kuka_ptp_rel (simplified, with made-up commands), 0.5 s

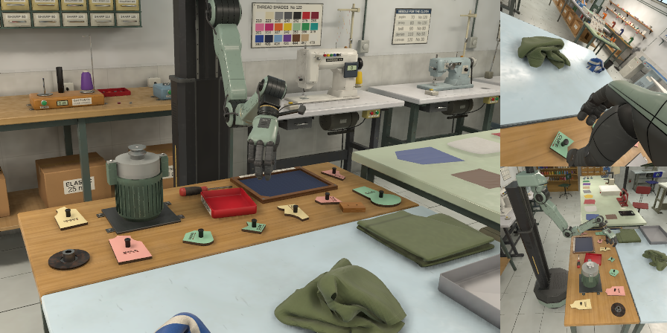R joints 11 24 98 -22 -88 30, 686 -186 176, 4 -4 -100, 68 -73 5, 53, tips 20 18 149, 31 89 150, 8 92 150, -13 48 80. Torso joints 691. Base. Camera 1879 -995 679, -80 50 -32, 53 85 2

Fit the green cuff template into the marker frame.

PTP_REL {A1 -0.04, A2 1.94, A3 -12.29, A4 -11.75, A5 -1.02, A6 23.52}
GRIP(25.3)
SET_thumb({thumb_x 0.0, thumb_y 11.3, thumb_z 0.0})
SET_index({index_x 0.3, index_y -8.6, index_z -0.5})
SET_middle({middle_x 0.0, middle_y -9.9, middle_z -0.4})
SET_ring({ring_x -0.2, ring_y 0.1, ring_z -0.9})
